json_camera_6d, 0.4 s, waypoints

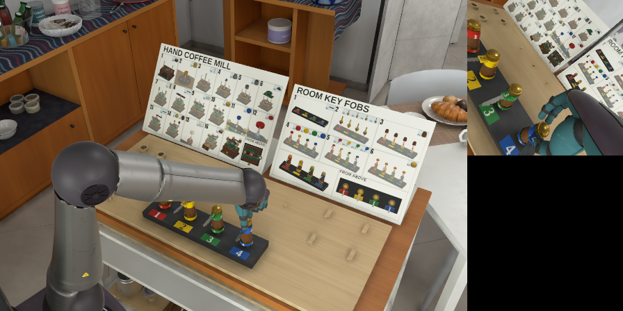R 30 161 1156, 1 80 61, 12 -60 79, 28, tips 14 25 124, 24 68 125, 6 68 125, -10 42 59, -22 40 54. Base. Camera 1783, -1 -79 -61
{"arm": {"position": [0.030, 0.161, 1.156], "rotation": [-0.992, -0.066, 0.104, 0.123, -0.602, 0.789], "gripper": 0.028, "thumb": [0.014, 0.025, 0.124], "index": [0.024, 0.068, 0.125], "middle": [0.006, 0.068, 0.125], "ring": [-0.010, 0.042, 0.059], "little": [-0.022, 0.040, 0.054]}, "base": [0.000, 0.000, 0.000]}

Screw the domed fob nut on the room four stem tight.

{"arm": {"position": [0.031, 0.161, 1.155], "rotation": [-0.584, 0.499, -0.640, -0.812, -0.352, 0.466], "gripper": 0.029, "thumb": [0.015, 0.025, 0.125], "index": [0.024, 0.069, 0.125], "middle": [0.006, 0.068, 0.125], "ring": [-0.010, 0.042, 0.063], "little": [-0.021, 0.040, 0.059]}, "base": [0.000, 0.000, 0.000]}
